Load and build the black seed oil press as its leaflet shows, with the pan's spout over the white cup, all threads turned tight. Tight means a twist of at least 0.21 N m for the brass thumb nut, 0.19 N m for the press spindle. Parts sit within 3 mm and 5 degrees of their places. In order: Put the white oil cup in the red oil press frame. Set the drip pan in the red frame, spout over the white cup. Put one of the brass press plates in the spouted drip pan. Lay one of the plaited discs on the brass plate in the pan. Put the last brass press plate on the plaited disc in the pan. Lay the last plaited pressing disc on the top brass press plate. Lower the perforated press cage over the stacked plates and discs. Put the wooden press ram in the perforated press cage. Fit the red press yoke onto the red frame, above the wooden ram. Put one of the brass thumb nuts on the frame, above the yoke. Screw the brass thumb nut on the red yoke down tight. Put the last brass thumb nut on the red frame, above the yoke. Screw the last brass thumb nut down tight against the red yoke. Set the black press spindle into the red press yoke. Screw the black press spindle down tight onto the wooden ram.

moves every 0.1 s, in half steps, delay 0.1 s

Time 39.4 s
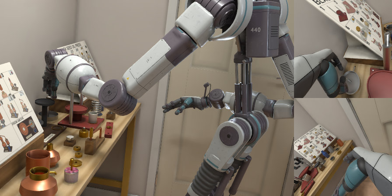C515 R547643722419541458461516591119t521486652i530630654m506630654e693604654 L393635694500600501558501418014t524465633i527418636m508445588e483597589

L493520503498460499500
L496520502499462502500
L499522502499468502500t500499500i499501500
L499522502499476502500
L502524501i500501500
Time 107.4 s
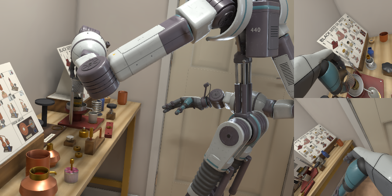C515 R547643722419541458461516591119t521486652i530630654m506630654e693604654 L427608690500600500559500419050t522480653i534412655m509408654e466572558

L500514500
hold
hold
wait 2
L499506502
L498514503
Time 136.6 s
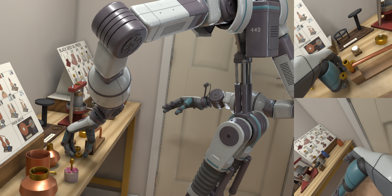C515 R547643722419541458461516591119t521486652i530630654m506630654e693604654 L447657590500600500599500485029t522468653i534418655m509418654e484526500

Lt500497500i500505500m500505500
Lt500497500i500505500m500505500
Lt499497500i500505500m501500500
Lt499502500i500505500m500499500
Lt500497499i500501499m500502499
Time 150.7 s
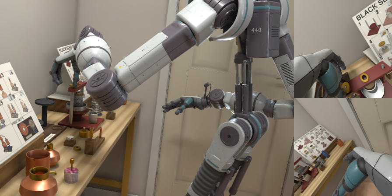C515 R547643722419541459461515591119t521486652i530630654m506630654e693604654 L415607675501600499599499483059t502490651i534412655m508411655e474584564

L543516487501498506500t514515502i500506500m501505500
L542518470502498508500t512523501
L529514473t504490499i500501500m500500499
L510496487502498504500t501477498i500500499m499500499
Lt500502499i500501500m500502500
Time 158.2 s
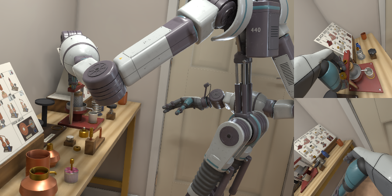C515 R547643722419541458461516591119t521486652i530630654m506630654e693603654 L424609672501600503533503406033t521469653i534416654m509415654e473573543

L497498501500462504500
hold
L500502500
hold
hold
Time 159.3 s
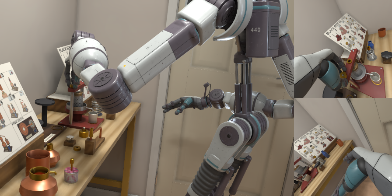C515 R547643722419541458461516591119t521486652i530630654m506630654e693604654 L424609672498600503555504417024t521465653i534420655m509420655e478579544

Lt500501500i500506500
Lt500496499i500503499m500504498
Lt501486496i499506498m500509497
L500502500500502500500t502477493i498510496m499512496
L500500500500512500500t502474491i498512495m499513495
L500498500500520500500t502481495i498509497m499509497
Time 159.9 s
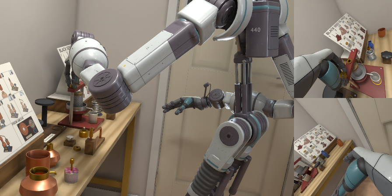C515 R547643722419541458461516591119t521486652i530630654m506630654e693604654 L424609672498600503554504416019t522463653i534424654m509423654e478579544

L500498500500524500500t501484495i498508497
L500498500500526500500i498508498m500508497
L500498500500526500500
L500498500501526498500t499481494i499510497m500509497
L500498500501528498500t498478493i498511496m500510496
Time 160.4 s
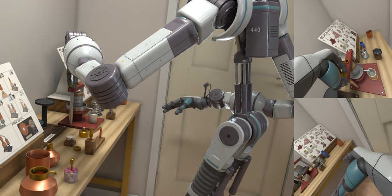C515 R547643722419541458461516591119t521486652i530630654m506630654e693604654 L424608672498600503534504406019t525462653i533423655m508424654e475575542

L500498500500526500500t498476492i498512496m500511496
L502500501500516500500t497476492
hold
hold
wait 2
L502498501500508500500
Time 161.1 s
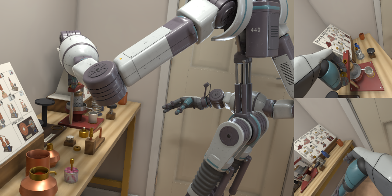C515 R547643722419541459461516591119t521486652i530630654m506630654e693604654 L424609672499600504520504402018t525462653i534424654m508424654e473573543

L502498501500516500500t496476492
L502498501500520500500
L502498501500520500500
L502498501500520500500
L502498501500518500500t495476492
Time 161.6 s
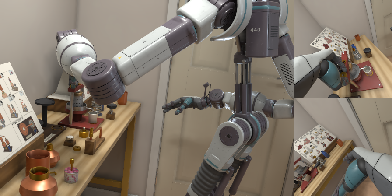C515 R547643722419541459461516591119t521486652i530630654m506630654e693604654 L423608672499600504508504400018t524462653i534424654m508424654e472572544

hold
hold
hold
Lt494476491
hold
hold
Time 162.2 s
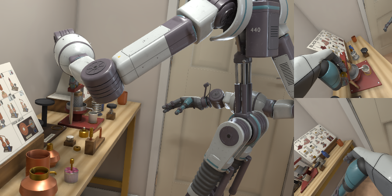C515 R547643722419541459461516591119t521486652i530630654m506630654e693604654 L424608672500600504501504400018t524462653i534424654m508424654e471572545

L502500501500512500500t493476492
L502500501500524500500
L502500501498528499500
L500500500498524499500
L500500500500516500500
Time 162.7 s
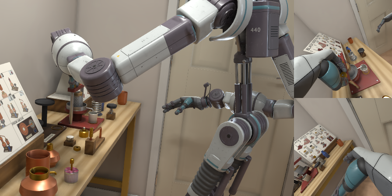C515 R547643722419541459461516591119t521486652i530630654m506630654e693604654 L424608672500600504488504401018t523462653i533425654m508424654e470571547

hold
hold
Lt492476491
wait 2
L500500500500512500500
L500500500500520500500
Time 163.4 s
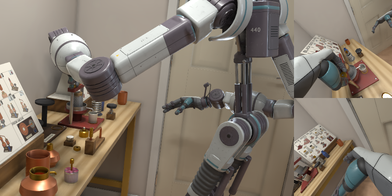C515 R547643722419541458461516591119t521486652i530630654m506630654e693604654 L424608672500600504483504402018t523462653i533425654m508424654e469571548

L501500503500522500500
L501500503498522499500
L502500501498516499500t492476491
hold
Lt498476492m501509496
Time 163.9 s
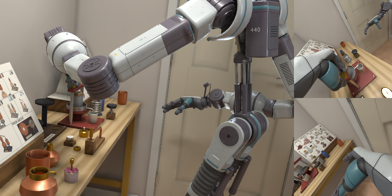C515 R547643722419541459461516591119t521486652i530630654m506630654e693604654 L423608672501600503467503406018t518462652i534424654m508425654e467571552

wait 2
Lt499482494i499509497m500507497
Lt500494498i500503499m500502499
Lt500501500i500499500m499500500
Lm500499500
Li500499500
Lt500500499i500499500m500499500
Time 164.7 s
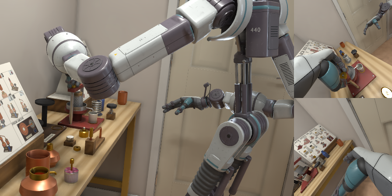C515 R547643722419541458461516591119t521486652i530630654m506630654e693604654 L424608672501600503466503406022t517465653i534423654m508423655e467571552

Lt500502500i500497500m500497500
Lt501505500i500493500m500492499
Lt503506500m500491499
Lt503503501m500495500
Lt503500500m500499500
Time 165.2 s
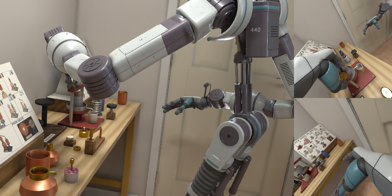C515 R547643722419541458461516591119t521486652i530630654m506630654e693604654 L424608672501600503466503406035t519470653i534416654m508414654e467571552

hold
Lt501498500m501501500
hold
L500502500500494500500
L500502500501460498500
L502500501499426497500e549542467
L503500499500410500500e572576483
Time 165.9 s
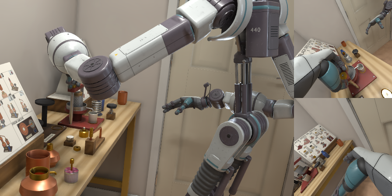C515 R547643722419541458461516591119t521486652i530630654m506630654e693604654 L424609672501600503478503403033t521468653i534416654m509415654e468571550

L503500499501406503500e567574490
L500500500501420503500
L499498502501456503500
L497498501501486503500
hold
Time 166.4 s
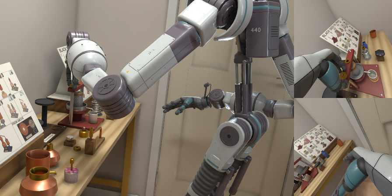C515 R547643722419541458461516591119t521486652i530630654m506630654e693604654 L424608672499600503544503410033t521468653i534416654m509415654e481585547

hold
L502500501
hold
hold
hold
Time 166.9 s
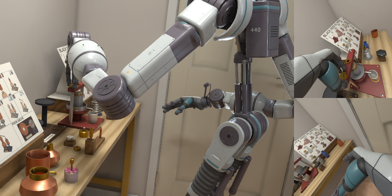C515 R547643722419541458461516591119t521486652i530630654m506630654e693604654 L424608672498600503545504411033t521468653i534416654m509415654e482585547

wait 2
Lt500497500i500504500m500504500
Lt500496500
Li500505500m500505500
Lt500496500i500505500m500505500
Lt500500501i500505500
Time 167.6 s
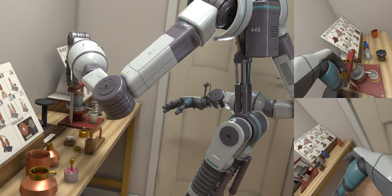C515 R547643722419541458461516591119t521486652i530630654m506630654e693604654 L424609672499600503545504411025t521465653i534420654m509419654e482585547

Lt500502500i500505500m499500500
Lt501493498i499503499m499503499
Lt502483495i498506498m499507497
Lt502479494i498508497m500510496
Lt501483495m500508497
Lt501484496
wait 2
L500498500500508500500
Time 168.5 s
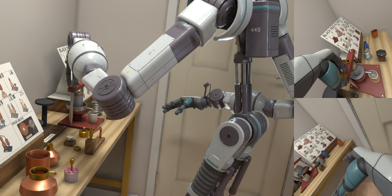C515 R547643722419541458461516591119t521486652i530630654m506630654e693604654 L424609672499600503545504411020t522463653i533424654m509422654e482585547

L500498500500516500500
L500498500500520500500
L500498500500520500500t500483495i499509497m500508497
L500498500500520500500t499480494i499510497m499510497
L500498500500520500500t499477493i498511496m499511496
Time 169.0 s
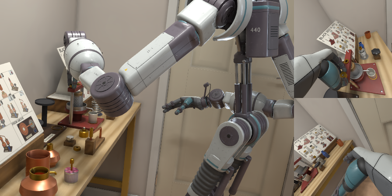C515 R547643722419541459461516591119t521486652i530630654m506630654e693604654 L424609672499600503531503405019t523463653i534424654m509422654e480583547

L500498500500514500500t499476492
Li498511496
Lt498477492
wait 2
L500498500500508500500
L500498500500516500500
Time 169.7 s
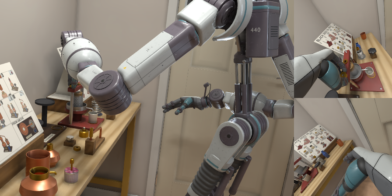C515 R547643722419541459461516591119t521486652i530630654m506630654e693604654 L424608672499600503524503403019t523462653i534424654m508423654e478581547

L500498500500520500500
L500498500500518500500t496477492
L502498501500512500500
L502498501
hold
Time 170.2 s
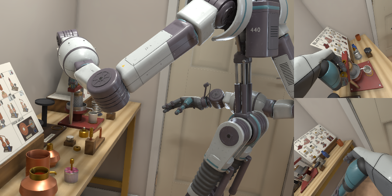C515 R547643722419541459461516591119t521486652i530630654m506630654e693604654 L423608672499600503511503401018t523462653i534423654m508424654e476580547

hold
hold
Lt495478493
hold
Lt495479493m501508496
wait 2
L502500501500512500500
L502500501500520500500
L502500501500524500500t496478492m500509496
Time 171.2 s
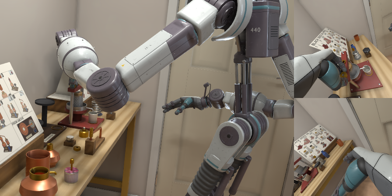C515 R547643722419541459461516591119t521486652i530630654m506630654e693604654 L423608672500600503506503400018t522462653i534423654m509424654e476579548

L502500501500524500500
L503500499500516500500
hold
hold
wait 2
Lt497489497i499506498m500504498
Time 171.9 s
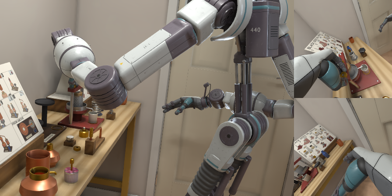C515 R547643722419541458461516591119t521486652i530630654m506630654e693604654 L423608672500600504494504400020t523463653i534422654m509424654e474578550

Lt500501500i500501500m500501500
Li500499500m500499500
L502500501
Lt499500500i500499500m500499500
Lt499500500i500499500m500499500
Lt499504500i500495500m500495500
Lt498507500i500493500m501491500
Lm501490500
Lt499503500m500496500
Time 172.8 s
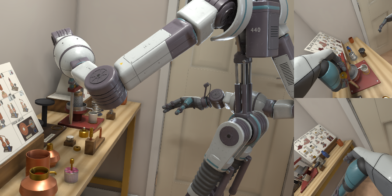C515 R547643722419541458461516591119t521486652i530630654m506630654e693604654 L424608672500600503493503400030t522468653i534417655m509418654e474578550

hold
Lt500499500
L500494500m500501501
L500484500
L503474492t500501500i500499500m500499500
L506468480501502503500t500501500m500499500
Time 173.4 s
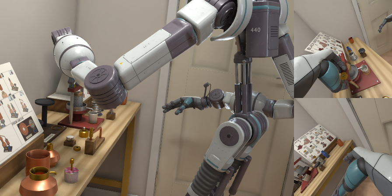C515 R547643722419541458461516591119t521486652i530630654m506630654e693604654 L424607672500600503493503400036t522470653i534414655m509414655e474578550

L512476458503504511500
L520490437506504520500
L525504426506504528500
L527510427507504530500e546458389
L525516433508506529500e546450397
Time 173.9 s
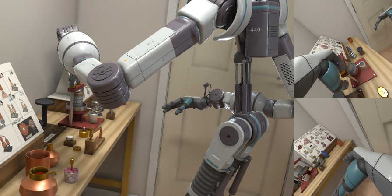C515 R547643722419541458461516591119t521486652i530630654m506630654e693604654 L427603660486599507490505401038t521471653i534413655m509413655e479572533

L523520437505506522500e545452410
L520524437504506517500
L521526436501506513500
L523530429500506507500e543458435
L523534425498508503500e562496449
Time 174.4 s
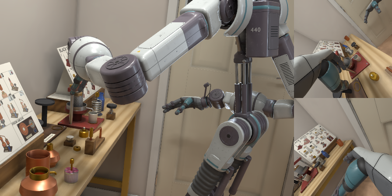C515 R547643722419541458461516591119t521486652i530630654m506630654e693603654 L432608643467594512483507402038t521471653i534413655m509413655e491559509

L523544418497508501500e584530460
L524548413496508500500e585524459
L525560414493510496500
L522564419490510489500
L515564434488508478500
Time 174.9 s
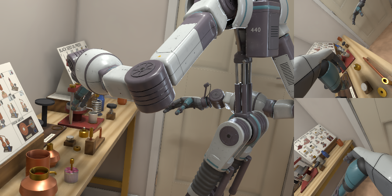C515 R547643722419541458461516591119t521486652i530630654m506630654e693603654 L439620621468594513475505403038t521471653i534413655m509413655e509560497

L511566448486506470500
L506568461485506467500
L505574470485506467500
L503574480488504474500
L501570491492504483500
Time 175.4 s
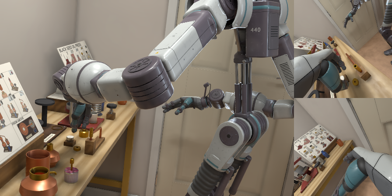C515 R547643722419541459461516591119t521486652i530630654m506630654e693604654 L443638607492600504469501405038t521471653i534413655m509413655e506558498

L500554496
L500534500
L502516501
L500506500
hold
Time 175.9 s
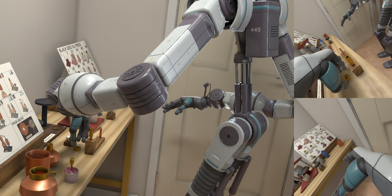C515 R547643722419541459461516591119t521486652i530630654m506630654e693604654 L444650606500600500468500405038t521471653i534413655m509413655e503564503

L500500500
hold
hold
L500506500
L500514500
L500522500
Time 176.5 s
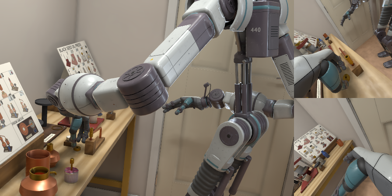C515 R547643722419541458461516591119t521486652i530630654m506630654e693604654 L444651605500600500468500405038t521471653i534413655m509413655e504565503

L500524500
L501522498
L501516498
L500508500
hold
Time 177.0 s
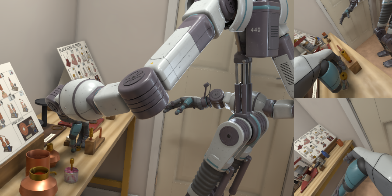C515 R547643722419541458461516591119t521486652i530630654m506630654e693604654 L444657605500600500468500405038t521471653i534413655m509413655e505568505

L500500500
Lt500498500i500502500m500502500
Lt500495500i500505500m500505500
Lm500505500
Lt500496500i500505500m500505500
Lt500496500i500505500m500505500
Li500505500m500505500
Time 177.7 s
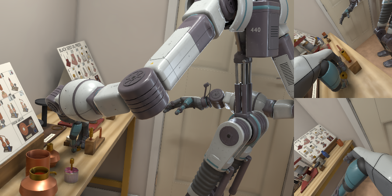C515 R547643722419541458461516591119t521486652i530630654m506630654e693604654 L444657605499600500468500405028t522467653i534418655m509418655e505568505

Lt500496500i500505500m500505500
Lt500501500i500505500m500501500
Lt500499500i500501500m500501500
Lt500494499i499502499m500503499
Lt501489498i499503499m500505498
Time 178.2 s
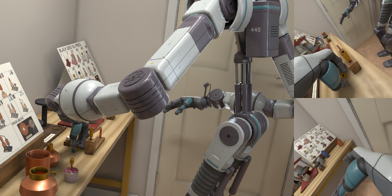C515 R547643722419541458461516591119t521486652i530630654m506630654e693604654 L444657605499600500468500405023t522466654i534424655m509422655e505568505

Lt501490498
Li499505499m500505498
hold
Lt500491497
Lm500505498
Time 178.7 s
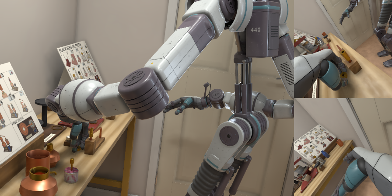C515 R547643722419541458461516591119t521486652i530630654m506630654e693604654 L444657605499600500468500405020t522464653i534424655m509423655e505568505

hold
hold
L500490500
L500476500499498497500
L501456503498490499500t500490498
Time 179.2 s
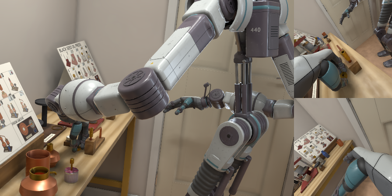C515 R547643722419541458461516591119t521486652i530630654m506630654e693604654 L444656605500600500468500405020t522464653i534424655m509423655e505568505

L499440506500480500500
L497424517502472501500t500489498i499506498m499506498
L497418524500468500500t500488497
L495420535500464500500
L493428541500464500500t500487497
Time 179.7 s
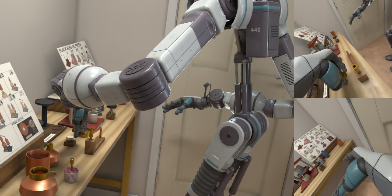C515 R547643722419541458461516591119t521486652i530630654m506630654e693604654 L443639608500600500487500401020t522464653i534424655m509423655e505559499

L493436545500464500500
L491442549501464498500
L492448551503462499500
L492454554502462501500
L492458554500464500500
